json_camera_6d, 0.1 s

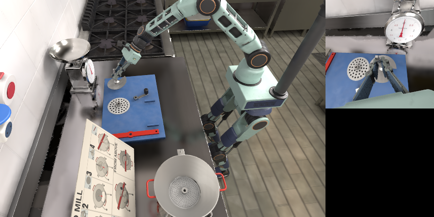R -264 -189 1145, -63 68 38, -43 -71 56, 12. Base. Camera 881, 1 -64 -77
{"arm": {"position": [-0.264, -0.189, 1.145], "rotation": [-0.645, -0.190, -0.740, -0.431, -0.710, 0.558], "gripper": 0.012}, "base": [0.000, 0.000, 0.000]}

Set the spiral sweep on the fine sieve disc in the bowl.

{"arm": {"position": [-0.246, -0.169, 1.117], "rotation": [-0.644, -0.193, -0.740, -0.430, -0.709, 0.558], "gripper": 0.000}, "base": [0.000, 0.000, 0.000]}
